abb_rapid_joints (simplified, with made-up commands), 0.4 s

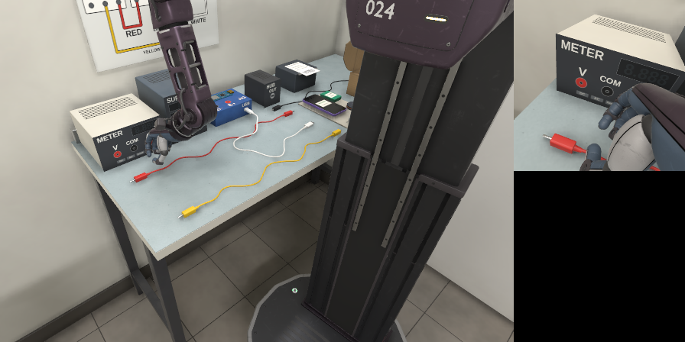R joints 20 74 -106 95 -10 -64 -148, 190 -500 823, 47 -9 -88, -19 -98 -1, 11, tips 15 23 90, 14 56 92, 6 36 62, -8 34 55, -18 33 50. Torso joints 827. Base. Camera 528 128 1322, -60 -50 -62, -65 76 2
MoveAbsJ [20.0,73.6,-106.3,94.9,-9.8,-64.2,-148.4], v10, fine, tool0;
g_MoveTo 10.5;
Set_thumb [14.5,23.1,90.1];
Set_index [14.5,56.2,91.8];
Set_middle [5.5,36.2,62.5];
Set_ring [-7.9,34.1,55.1];
Set_little [-17.6,32.7,50.0];
Set_torso [827.0];
Set_base [0.0,0.0,0.0];

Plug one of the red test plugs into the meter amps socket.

MoveAbsJ [20.1,72.5,-106.3,92.8,-10.5,-63.7,-148.3], v30, fine, tool0;
g_MoveTo 10.3;
Set_thumb [14.5,22.9,90.1];
Set_index [14.5,55.3,91.9];
Set_middle [5.5,36.2,62.6];
Set_ring [-8.0,33.5,54.8];
Set_little [-17.2,32.7,49.3];
